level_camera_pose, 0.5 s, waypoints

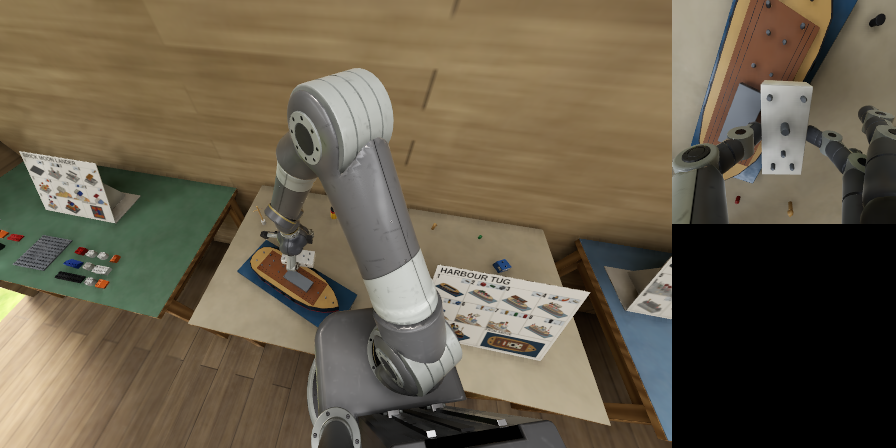R -139 784 405, 0 100 3, 14 -3 99, 47, tips 0 -36 175, 30 96 176, 0 34 178, -30 95 176. Base. Camera 927, 0 82 57, 100 0 0
R465696351500600503514497599047t500500500i500500500m500500500r500500500 B500500500

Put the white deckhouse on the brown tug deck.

R465698336502600502552497585032t500519495m500472491
